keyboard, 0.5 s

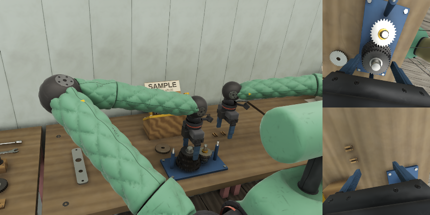R 342 677 1077, 0 100 0, 33 0 -94, 91. L 161 677 909, 0 100 0, 34 0 -94, 86. Base. Camera 768, 3 47 88, 100 -6 0

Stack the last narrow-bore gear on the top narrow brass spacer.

R> a13 r11 s2 L> a10 r16 s4 e1
